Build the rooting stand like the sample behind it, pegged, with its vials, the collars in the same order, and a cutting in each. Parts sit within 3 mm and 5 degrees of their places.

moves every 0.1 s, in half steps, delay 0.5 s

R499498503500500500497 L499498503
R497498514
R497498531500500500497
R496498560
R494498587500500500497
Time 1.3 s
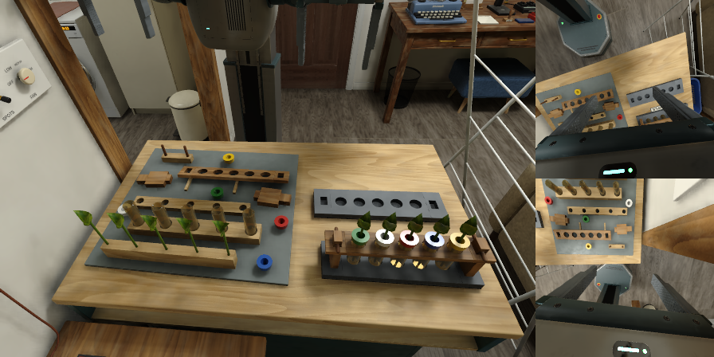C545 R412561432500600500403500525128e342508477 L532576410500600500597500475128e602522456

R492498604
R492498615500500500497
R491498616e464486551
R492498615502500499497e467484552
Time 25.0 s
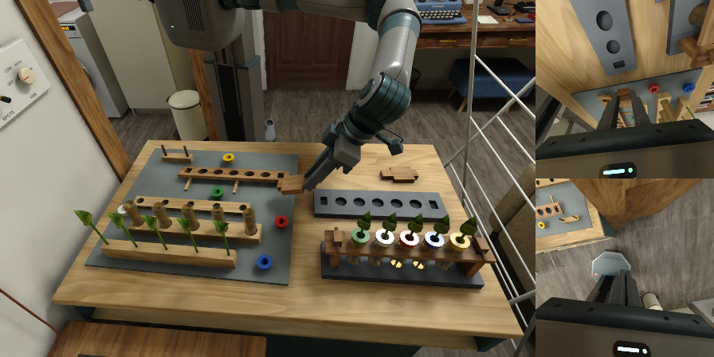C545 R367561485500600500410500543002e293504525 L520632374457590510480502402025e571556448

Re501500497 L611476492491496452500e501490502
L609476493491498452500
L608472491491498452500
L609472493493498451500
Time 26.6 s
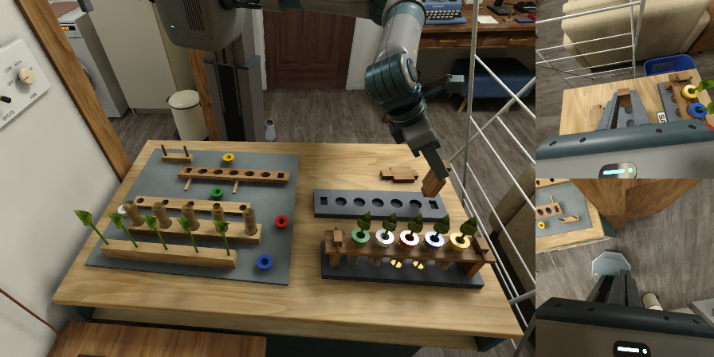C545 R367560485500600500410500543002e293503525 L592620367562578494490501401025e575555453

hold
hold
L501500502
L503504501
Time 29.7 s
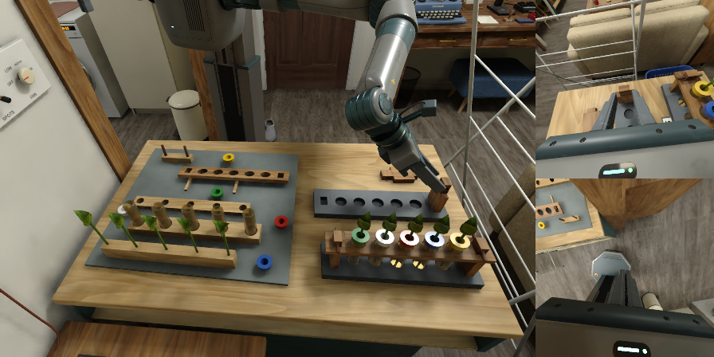C545 R367561485500600500410500543002e293503525 L589626368570571493491500400035e572556449

L445558600502494516500
L454546583502496514500
L465534564503496512500
L479518539
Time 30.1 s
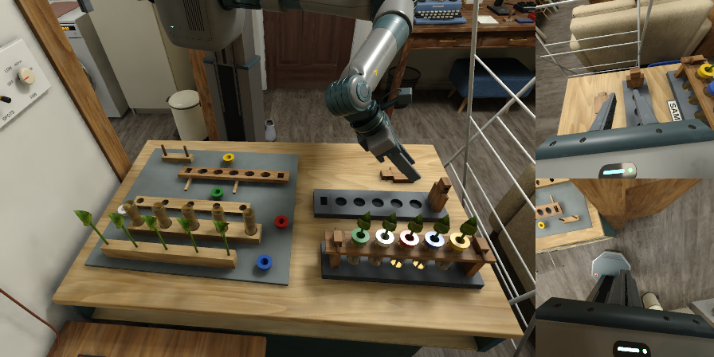C545 R367561485500600500410500543002e293503525 L580629379566575494492499400040e575557454

L490508519
L497502508
hold
hold
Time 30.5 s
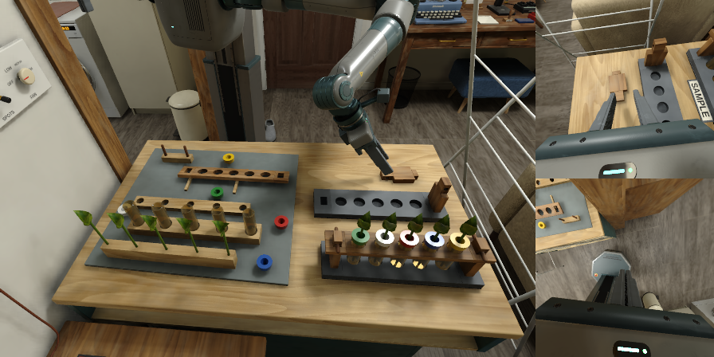C545 R367561485500600500410500543002e293503525 L571638394559580496494499400040e580560461

hold
L508510503
L518524501
L527538502
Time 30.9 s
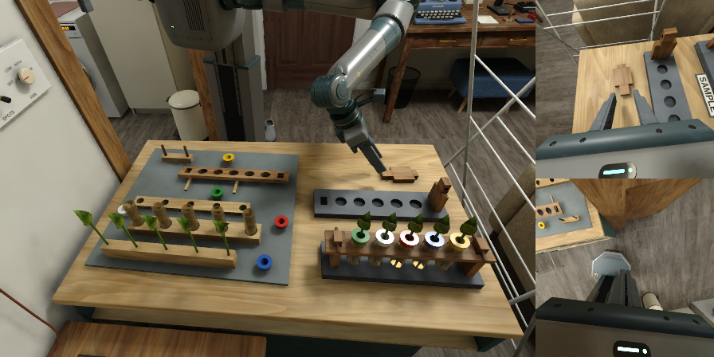C545 R367561485500600500410500543002e293503525 L570640397557582497495500400040e581560463

L530542501
L529540501
L524532501
L514520503
hold
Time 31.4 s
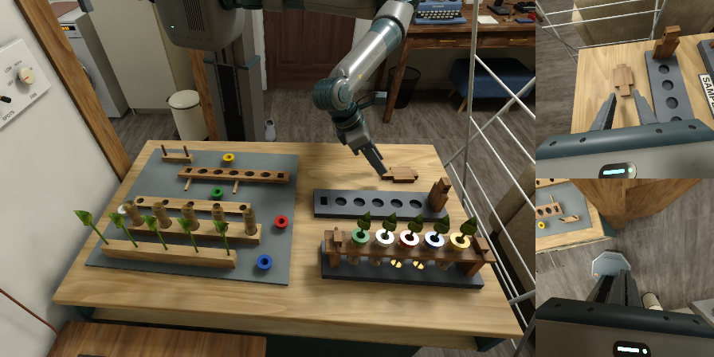C545 R367561485500600500410500543002e293503525 L572644397557582498496500400040e581560463

hold
hold
L499498503500500500460
hold
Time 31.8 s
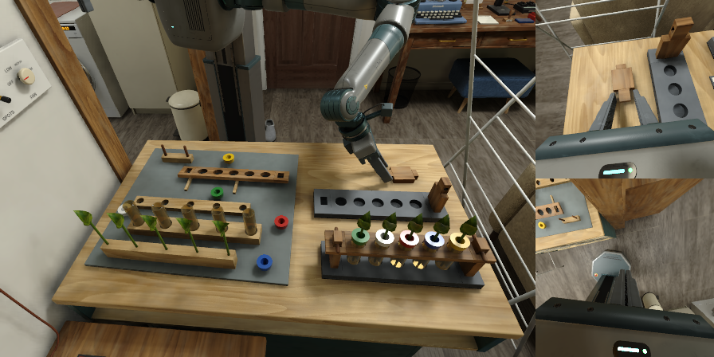C545 R367561485500600500410500543002e293503525 L576650397557582498496500400040e581561463

hold
hold
L499484503
L499462503499500503500
L496430501500500511500
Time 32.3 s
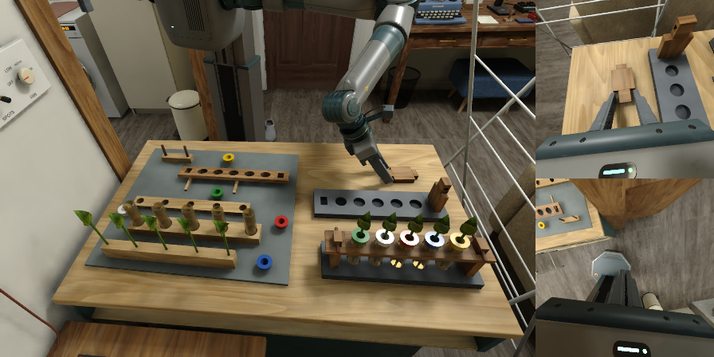C545 R367561485500600500410500543002e293503525 L577651397557582498496500400027e581561463

L493402503501500523500
L485392500502500536500
L474398493503500544500
L460420486503502546500
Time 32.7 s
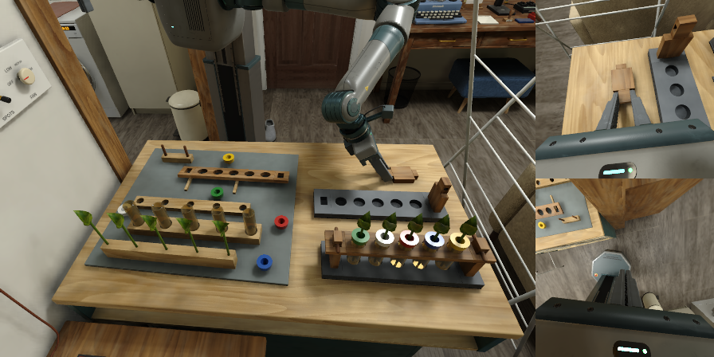C545 R367561485500600500410500543002e293503525 L577651397557582498496500400025e581561464

L447444476504502548500
L438462469504502548500
L433470467502502549500
L431470467502500547500
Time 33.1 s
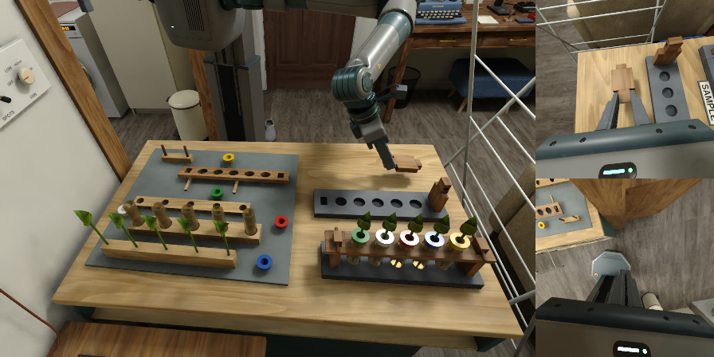C545 R367561485500600500410500543002e293503525 L575637397548588498496500400025e584561471

L431470467502500547500
L431468467502500549500
L433470467502502549500
L432468465502502549500
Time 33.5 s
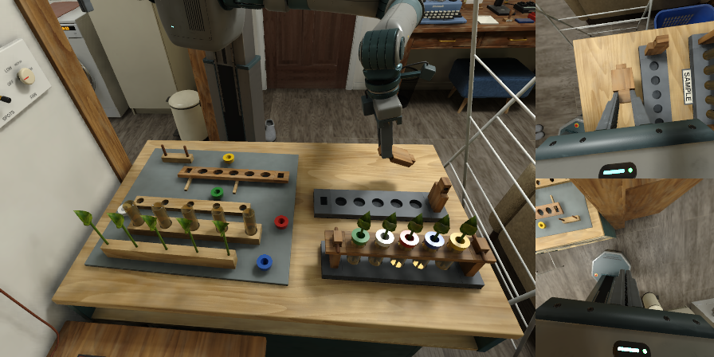C545 R367561485500600500410500543002e293504525 L568626393521598500495501400025e585561472

L433468467502502549500
L431466467502500549500
L432464469502500549500
L434470470502500549500
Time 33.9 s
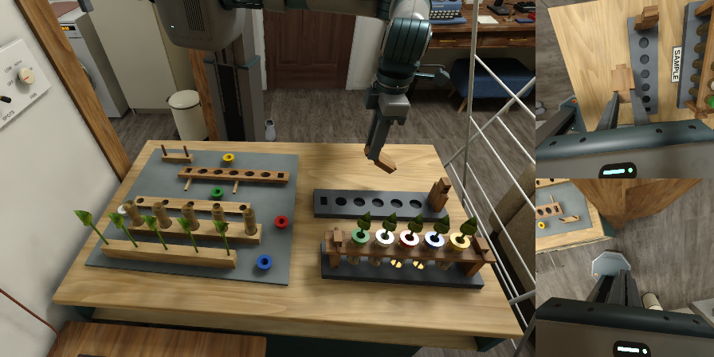C545 R367560485500600500410500543002e293503525 L556622387494600501494501400025e583559468

L439478473503502546500
L449494475503502544500
L456512481502502542500
L467532487501500540500
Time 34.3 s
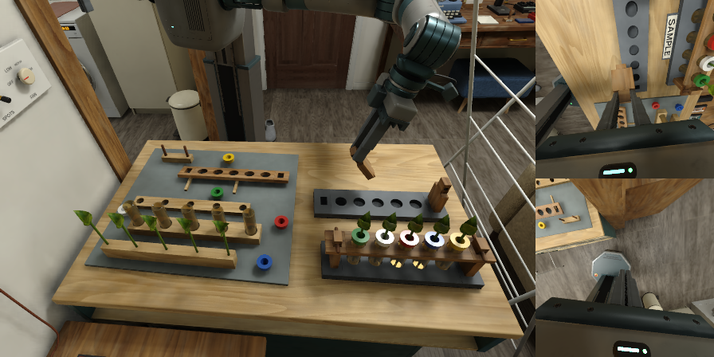C545 R367561485500600500410500543002e293503525 L545617381465594503493501400025e581558463

L475546491500500539500e477506464
Re501496497 L483554496501498534500e474508461
L488554498501498530500e473514459
L494544500502498521500
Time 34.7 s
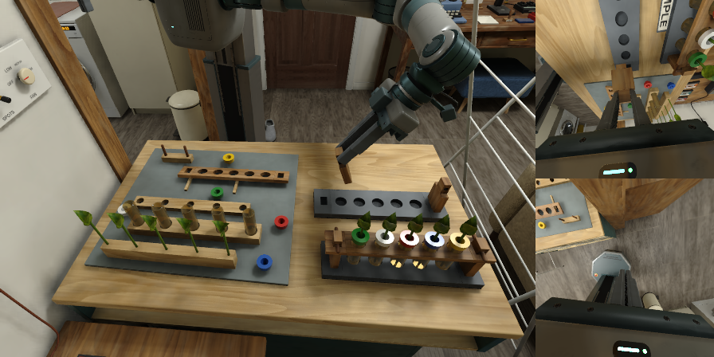C545 R367561485500600500410500543002e293503525 L535613376441581506491501400025e577557457

L496524501500500511500
hold
hold
hold
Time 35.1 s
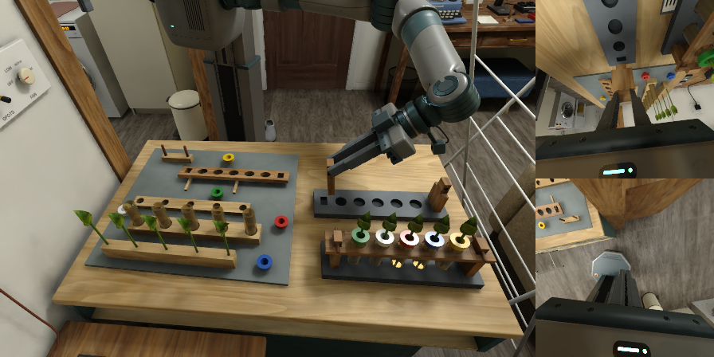C545 R367560485500600500410500543002e293503525 L530622373423563507491500400025e573558450

hold
L499502503
L500506504
L498510505
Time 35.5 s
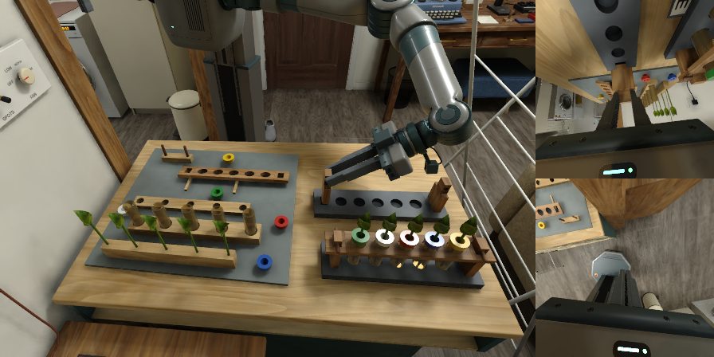C545 R367561485500600500410500543002e293503525 L529627373418557507491500400025e571560448

L498508505
hold
L500500504
hold
